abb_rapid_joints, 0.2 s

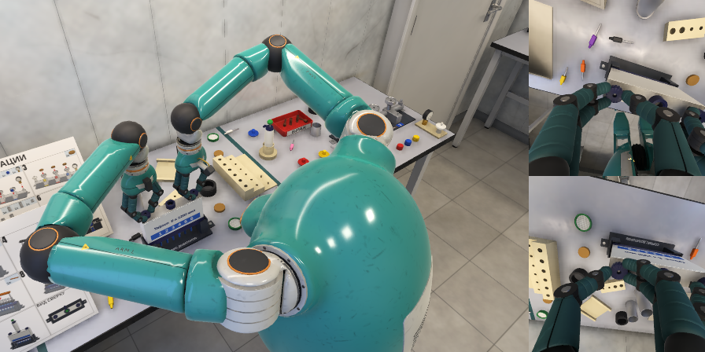R joints 111 45 -91 107 103 -74 -1, 403 -37 170, 0 0 -100, 11 99 0, 14, tips 0 -15 145, 12 16 146, -12 16 146. L joints 90 48 -66 101 -90 94 -23, 451 95 171, 0 1 -100, -10 -99 -1, 14, tips 0 15 145, 12 -16 147, -12 -15 146. Torso joints 474. Base. Camera -146 509 924, 38 -63 -67, -84 -55 4
T_ROB_R: MoveAbsJ [111.5,44.5,-91.0,107.2,102.9,-74.3,-0.8], vmax, fine, tool0;
T_ROB_R: g_MoveTo 14.2;
T_ROB_R: Set_thumb [0.0,-15.3,145.3];
T_ROB_R: Set_index [11.5,15.7,146.1];
T_ROB_R: Set_middle [-11.5,16.3,146.1];
T_ROB_L: MoveAbsJ [90.5,47.5,-66.4,101.3,-89.7,94.4,-23.5], vmax, fine, tool0;
T_ROB_L: g_MoveTo 13.7;
T_ROB_L: Set_thumb [0.0,15.0,144.9];
T_ROB_L: Set_index [11.5,-16.4,146.7];
T_ROB_L: Set_middle [-11.5,-15.2,146.2];
Set_torso [473.8];
Set_base [0.0,0.0,0.0];

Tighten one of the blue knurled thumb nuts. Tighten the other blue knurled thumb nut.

T_ROB_R: MoveAbsJ [112.7,44.3,-92.5,107.0,103.9,-73.2,25.8], vmax, fine, tool0;
T_ROB_R: g_MoveTo 0.4;
T_ROB_R: Set_thumb [0.0,0.0,138.4];
T_ROB_R: Set_index [11.5,3.6,141.5];
T_ROB_R: Set_middle [-11.5,5.2,142.2];
T_ROB_L: MoveAbsJ [90.3,47.5,-66.3,101.3,-89.7,94.6,-49.9], vmax, fine, tool0;
T_ROB_L: g_MoveTo 0.0;
T_ROB_L: Set_thumb [0.0,-0.3,138.1];
T_ROB_L: Set_index [11.5,-3.2,141.6];
T_ROB_L: Set_middle [-11.5,-3.9,142.0];
Set_base [0.0,0.1,0.0];
